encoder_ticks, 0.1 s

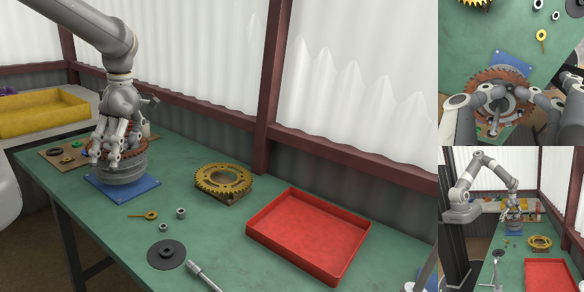R joints -83 47 -82 131 40 68 96, 437 113 883, 0 0 -100, -86 -51 0, 15, tips 0 -21 159, 30 103 171, 0 17 160, -30 103 173. Torso joints 704. Base. Camera 140 -581 1243, 61 66 -44, 75 -66 5
1098,2585,1120,3533,2501,2826,3142,15,0,-21,159,30,103,171,0,17,160,-30,103,173,704,0,0,2048

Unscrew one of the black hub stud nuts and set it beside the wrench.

1085,2672,1075,3532,2531,2918,3373,14,0,-20,159,30,120,161,0,17,160,-30,116,165,704,0,0,2048
